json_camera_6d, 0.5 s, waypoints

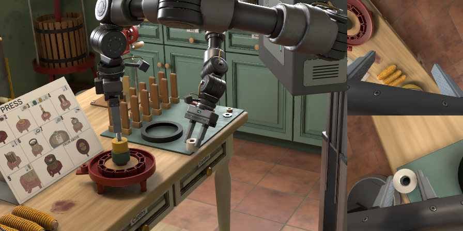R 65 93 2034, -35 93 -6, -72 -23 65, 41. L -149 9 1511, 6 92 39, 12 38 -92, 110. Base. Camera 916, -6 -92 -39
{"right": {"position": [0.065, 0.093, 2.034], "rotation": [-0.593, -0.270, -0.759, -0.725, -0.232, 0.649], "gripper": 0.041}, "left": {"position": [-0.149, 0.009, 1.511], "rotation": [0.991, -0.100, 0.085, 0.117, 0.380, -0.918], "gripper": 0.110}, "base": [0.000, 0.000, 0.000]}

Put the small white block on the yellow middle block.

{"right": {"position": [0.045, 0.035, 1.994], "rotation": [-0.593, -0.268, -0.759, -0.725, -0.231, 0.648], "gripper": 0.031}, "left": {"position": [-0.149, 0.009, 1.511], "rotation": [0.991, -0.100, 0.085, 0.117, 0.380, -0.918], "gripper": 0.110}, "base": [0.000, 0.000, 0.000]}
